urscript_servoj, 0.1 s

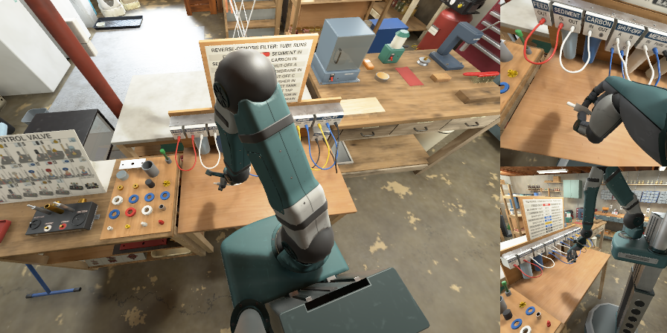R joints -19 34 143 -23 56, 397 157 219, -12 49 -86, 84 -41 -35, 1, tips 17 35 106, 19 56 107, 7 44 63. Torso joints 843. Base. Head -18 58. Camera 4 152 980, 50 -16 -85, -31 -95 0
servoj([-0.3363, 0.5988, 2.4995, -0.4047, 0.9809])
rq_move(253)
set_thumb([0.017, 0.035, 0.106])
set_index([0.019, 0.056, 0.107])
set_middle([0.007, 0.044, 0.063])
set_torso([0.843])
set_base([0.000, 0.000, 0.0000])
set_head([-0.3143, 1.0174])

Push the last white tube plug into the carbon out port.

servoj([-0.2607, 0.5498, 2.4179, -0.2209, 1.1960])
rq_move(255)
set_thumb([0.020, 0.052, 0.096])
set_index([0.023, 0.040, 0.096])
set_middle([0.007, 0.044, 0.064])
set_base([0.000, 0.000, 0.0001])
